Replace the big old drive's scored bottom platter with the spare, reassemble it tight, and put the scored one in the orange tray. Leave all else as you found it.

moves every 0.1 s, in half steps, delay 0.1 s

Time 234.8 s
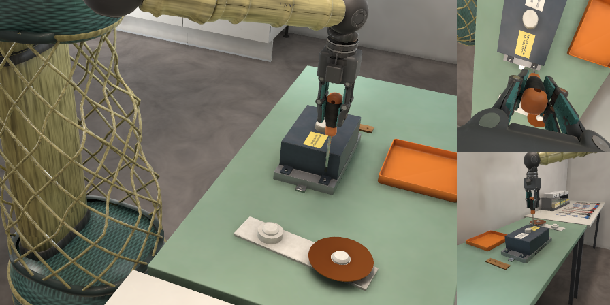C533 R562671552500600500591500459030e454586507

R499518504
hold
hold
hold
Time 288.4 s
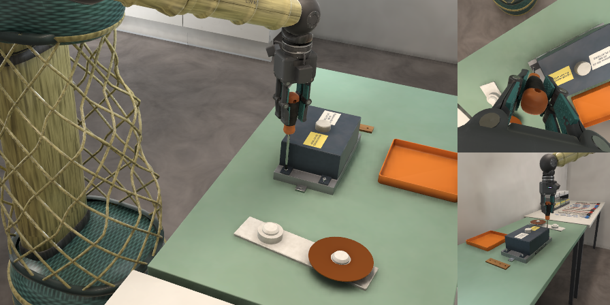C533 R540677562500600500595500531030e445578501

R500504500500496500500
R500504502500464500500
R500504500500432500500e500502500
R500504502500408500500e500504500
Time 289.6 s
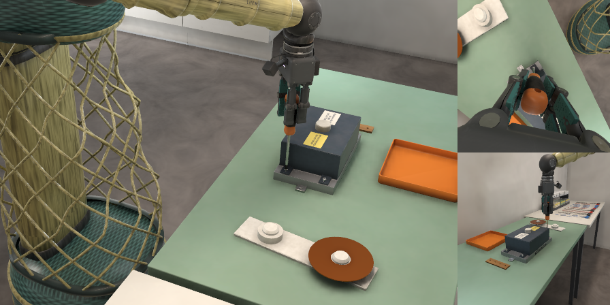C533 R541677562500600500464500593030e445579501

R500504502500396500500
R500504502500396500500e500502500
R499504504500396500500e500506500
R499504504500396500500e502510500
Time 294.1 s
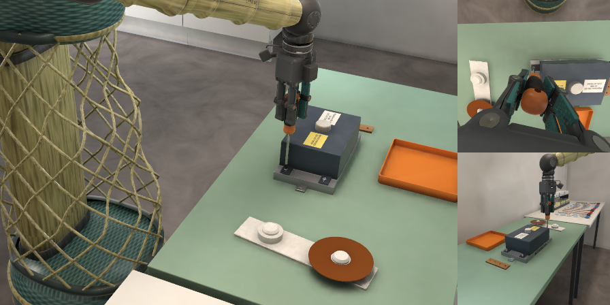C533 R540676562500600500574500568030e445578501

R500502500500568500500
R500506500500534500500
R500506502500496500500
R500504502500462500500e502508500
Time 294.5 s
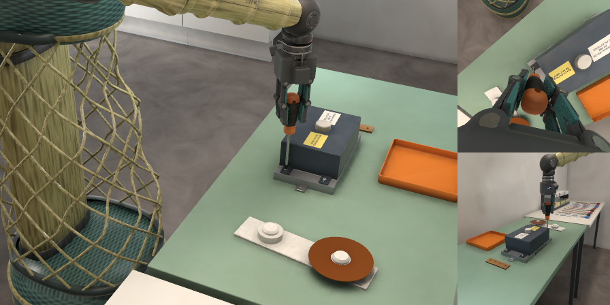C533 R540677562500600500597500523030e445578501

R500504500500432500500
R500504500500410500500e500504500
R502504500500398500500e500504500
R502504500500396500500e502508500
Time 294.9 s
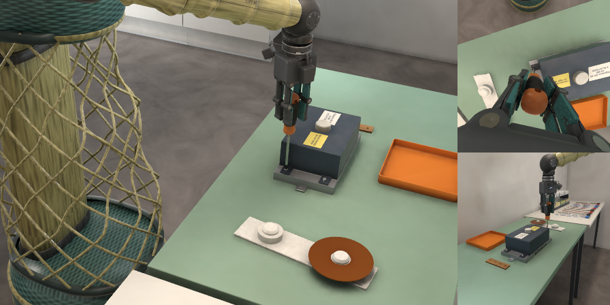C533 R540677562500600500578500563030e445578501

R502504500500396500500
R501504502500396500500e502506500
R500504502500396498500
R500504502500396498500e500504500
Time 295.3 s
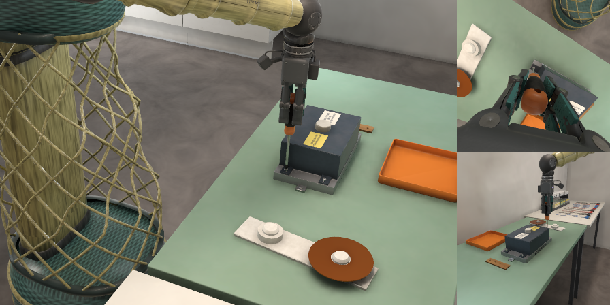C533 R541677562500600500512500599030e445579501

R500504502500396500500e502508500
R499504504500396500500
R499504504500396500500e500502500
R499504504500396500500e502510500
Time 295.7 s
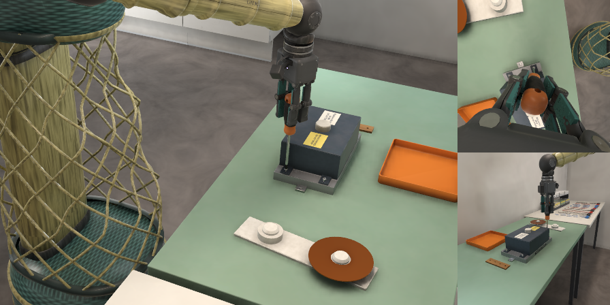C533 R541677562500600500439500580030e445579501

R500504502500396500500
R500504502502396500500e500502500
R500504502500396500500e497510497
R497504503500396500500
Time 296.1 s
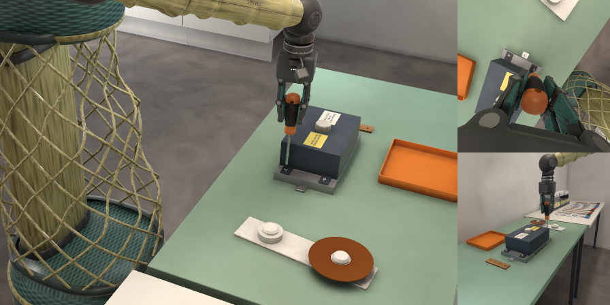C533 R541677562499600500401499515030e445579501

R498504501500396500500e500500500
R498504501500396500500e500506500
R498504501500396500500
R498504500500396500500e500504500
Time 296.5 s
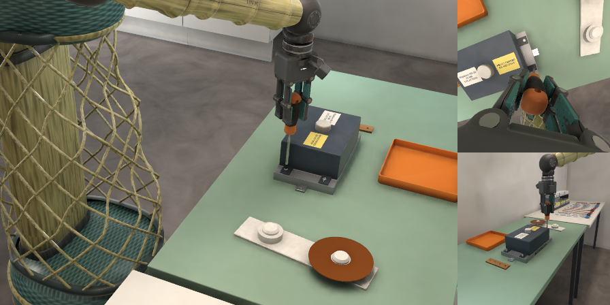C533 R540677563500600499419499442030e445580501

R498504500502396500500
R498504500500396500500e497506497
R500504502500396500500
R500504500500400500500e500504500
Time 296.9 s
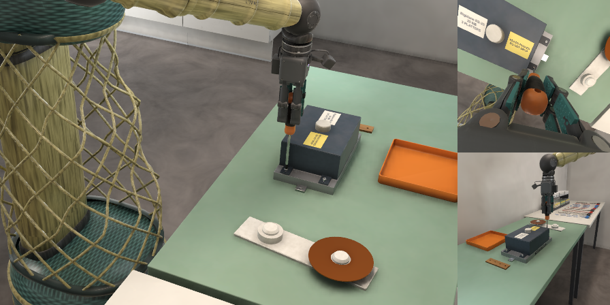C533 R540677562500600499482499402030e445580501

R500504500502434500500
hold
hold
R500504502500498500500
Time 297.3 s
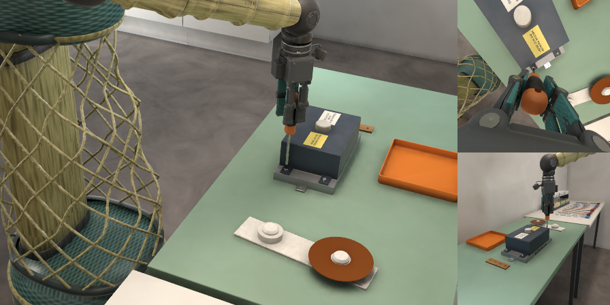C533 R540677562500600500530500405030e444580501

hold
R500502502
R500498502
R500494502501504502500
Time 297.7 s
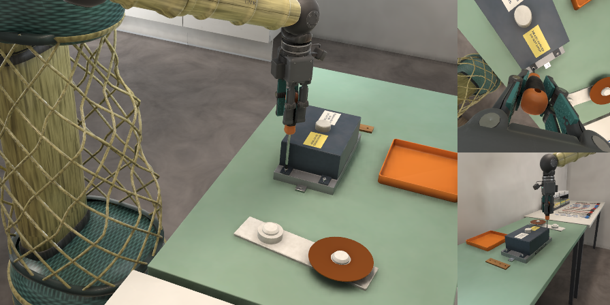C533 R540677562501600499530499405030e444580501

R500494502501534502500e502504500
R501496502500570500500
R501500502500592500500e500500500
R501500502500598500500e500502500
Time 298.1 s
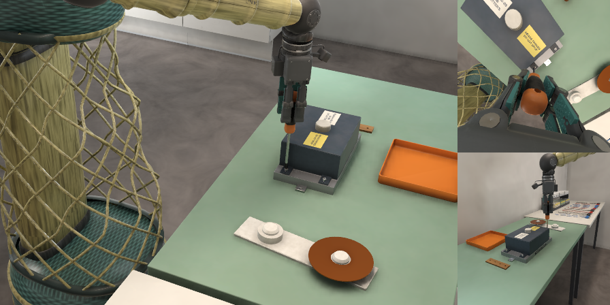C533 R540676562500600500504500400030e445579501

R500500500500600500500e500502500
R502498500500600500500
R500498502500600500500e500500500
R501498502500600500500
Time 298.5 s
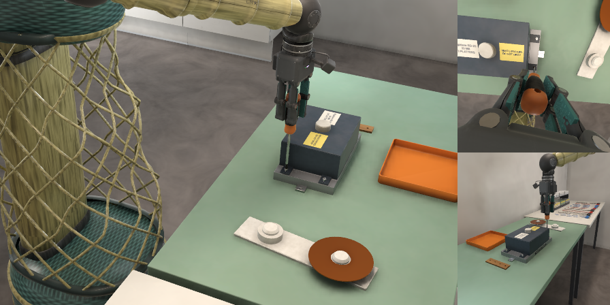C533 R540676562500600500434500424030e445579501

R500500500500600500500e500500500
R502498500500600500500
R500500500500600500500e500502500
R502498500500600500500
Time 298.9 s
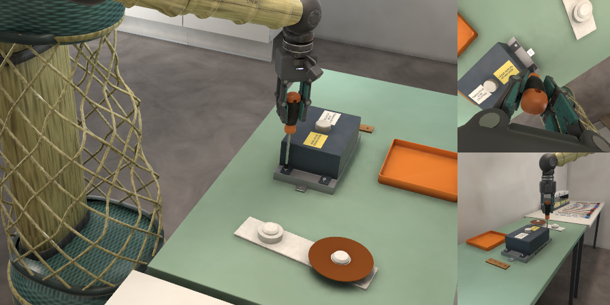C533 R541676562500600500400500490030e445579501

R500500500500600500500e500500500
R500498500500600500500
R500500500500600500500e500500500
R500498500500600500500
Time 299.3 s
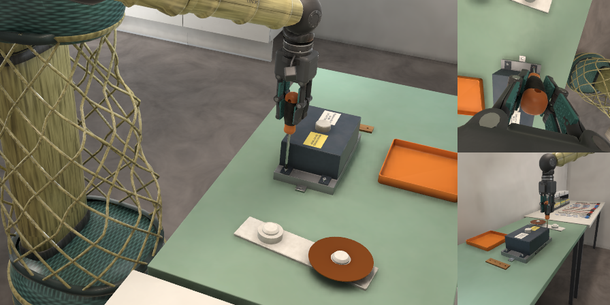C533 R541676562500600500421500562030e445578501

R500500500502600500500e500502500
R500498500502600500500e500502500
R498500500500600500500e500502500
R498500500500600500500
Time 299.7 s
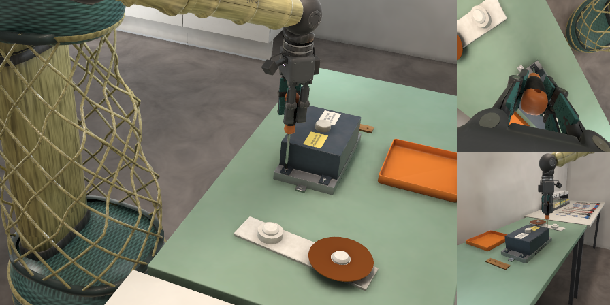C533 R541676562500600501485499599030e445578501

R498498501500600500500e500500500
R500498502500600500500
R500500500500600500500e500500500
R498498500502602500500
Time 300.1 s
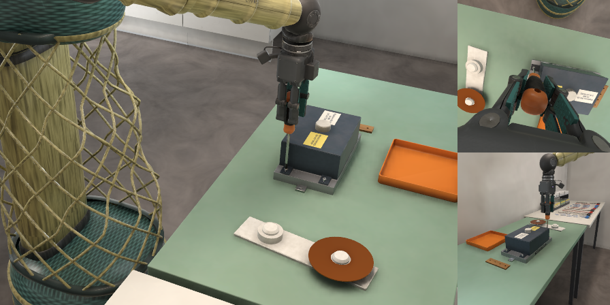C533 R541676562501600500557500582030e445578501

R498498501502598500500e498496500
R500502502500572500500
R500506502500538500500
R500504502500500500500e502506500
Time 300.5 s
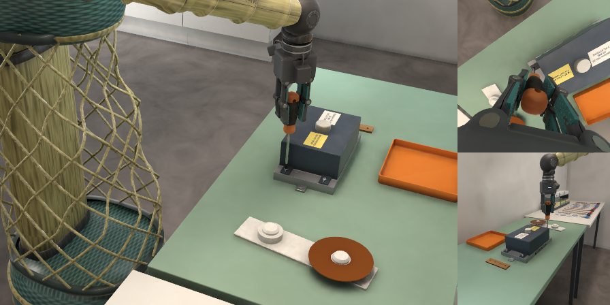C533 R540677562501600500596499528030e445577501

R500504500500466500500e502506500
R500504500500434500500e502508500
R502504500500410500500
R502504500500400500500e502508500
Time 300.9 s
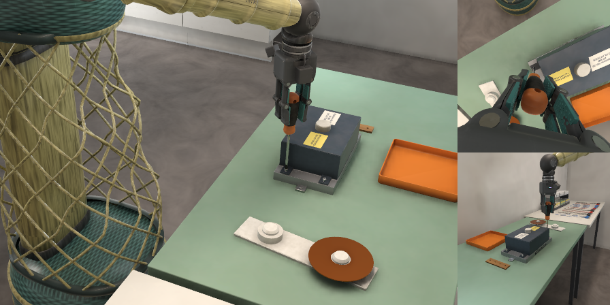C533 R540677562500600500588499547030e445578501

R502504500500398500500
R500504502500396498500e500504500
R500504502500396498500e500506500
R501504502500396500500e502508500
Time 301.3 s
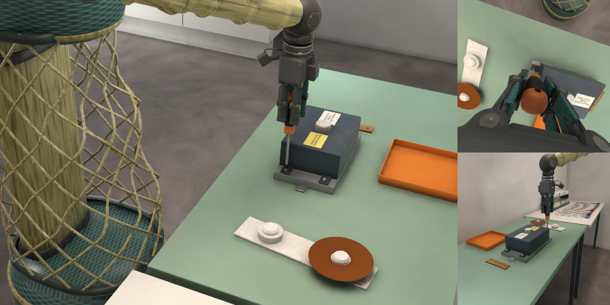C533 R541677562500600500532500595030e445578501

R501504502500396500500e502506500
R501504502500396498500e502508500
R500504502500396498500
R500504502500396500500e502506500
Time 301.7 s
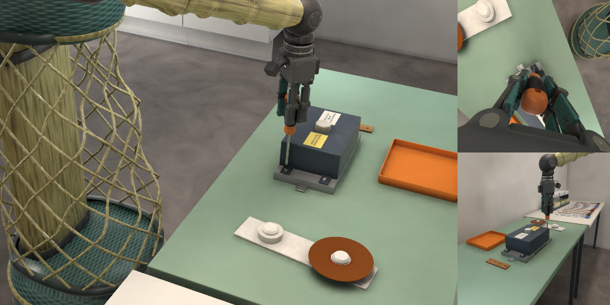C533 R541677562500600500457500590030e445579501

R499504504500396500500
R499504504500396500500e500504500
R500504502500396500500e500506500
R498504501500396500500e497510497
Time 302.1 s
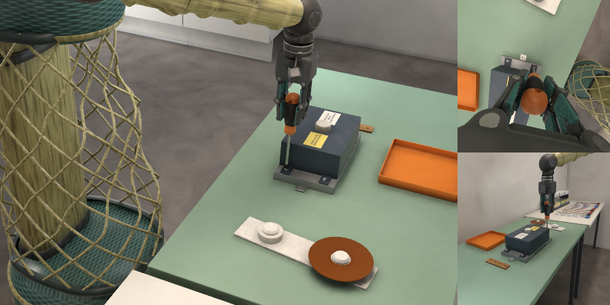C533 R541677562500600500406500535030e445579502

R498504501500396500500
R498504501500396500500e500500500
R500504502500396500500e500504500
R498504501500396500500e500506500
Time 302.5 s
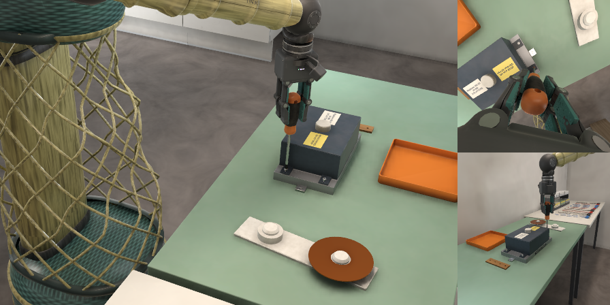C533 R541677563500600500408500460030e445579501

R498504501500396500500e497508497
R498504500500396500500
R498504500502396500500e500502500
R500504500500396500500e500504500
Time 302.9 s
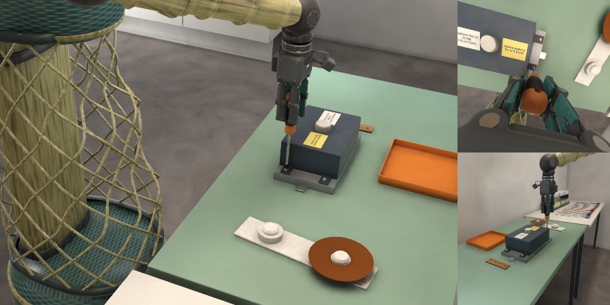C533 R540677563500600499462499407030e445579501

R500504502500398500500e500504500
R500504500500430500500
R500504500500472500500
hold
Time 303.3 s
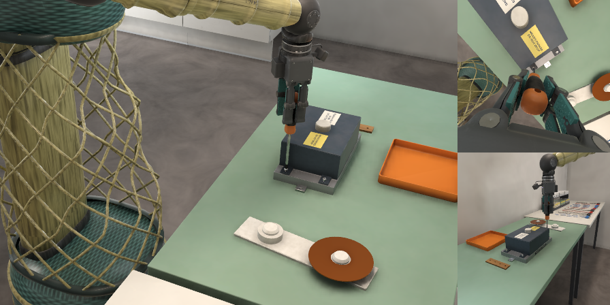C533 R540677562500600499528499404030e445579501

hold
R500498502
R500494502500504500500
R500494500502538500500e495502497
R500498500502574500500e497508497
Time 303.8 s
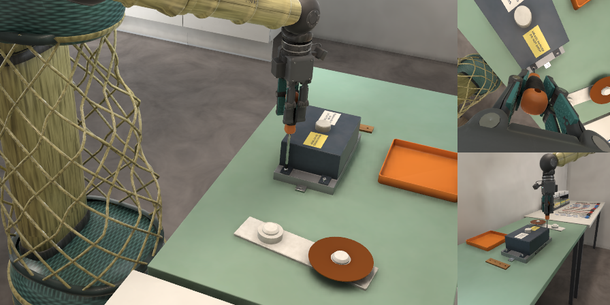C533 R540676562500600499529499404030e445579501

R500500502500592500500
R501500502500598500500e505498503
R501498502500600500500e500500500
R500498502500600500500e500500500
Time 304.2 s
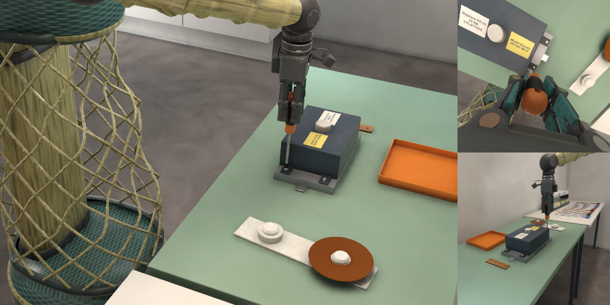C533 R540676562500600500465500406030e445579501

R500498500500600500500e500500500
R502500500500600500500
R502500500500600500500e500498500
R501498502500600500500
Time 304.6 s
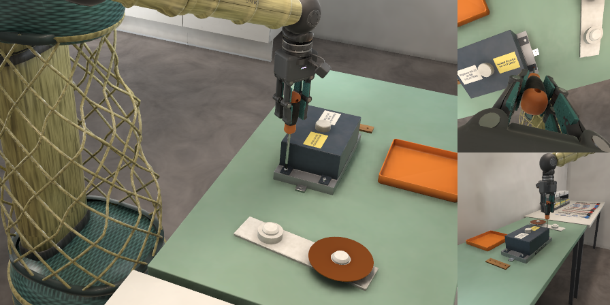C533 R540676562500600500410500456030e445579501

R500500502500600500500e500500500
R500498500500600500500
R500500500502600500500e500500500
R502498500502600500500e500500500
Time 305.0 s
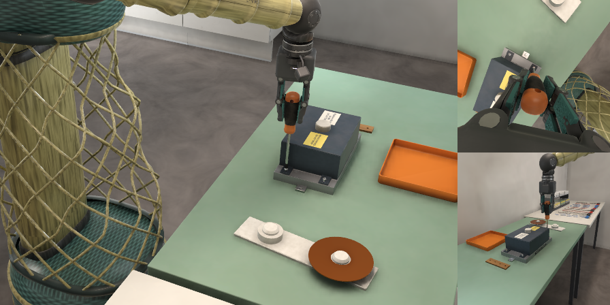C533 R541676562500600500404500529030e445578501

R500498500500600500500e500500500
R500498500500600500500
R500500500500600500500e500498500
R500500500500600500500
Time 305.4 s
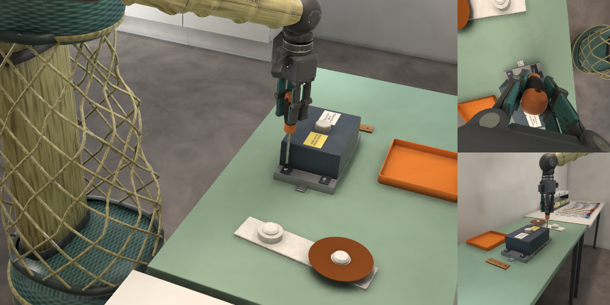C533 R541676562500600500451500587030e445577501

R498498500500600500500e500502500
R498498500502600500500
R498498500502600500500e498498500
R500498500500600500500e500500500
